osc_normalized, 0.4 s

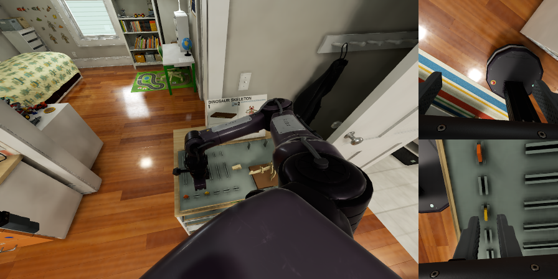R 361 -199 945, 0 0 -100, 87 -49 0, 20. L 421 277 1220, 0 0 -100, 0 -100 0, 110. Base. Head -40 48. Camera 116 -50 1588, 51 -43 -75, -64 -77 0

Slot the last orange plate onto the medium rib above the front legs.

[0.186, 0.403, -0.194, 0.000, 0.000, 0.000, 0.63, 0.001, 0.006, -0.002, 0.000, 0.000, 0.000, -1.00, 0.000, 0.000, 0.000, 0.000, 0.000]
